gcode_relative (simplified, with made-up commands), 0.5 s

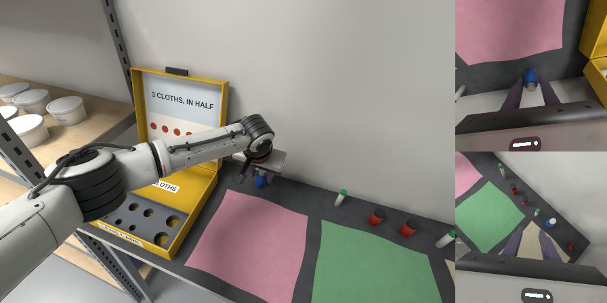R 345 -525 155, 40 12 -91, 28 -96 0, 44. L 621 -76 47, 39 -16 -91, 38 92 0, 43. Base. Head 3 41. Camera 154 4 551, 75 4 -66, 5 -100 0

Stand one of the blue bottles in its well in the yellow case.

T2 G91 G1 X0.0 Y0.0 Z0.0 A0.0 B0.0 C0.0 S34.9
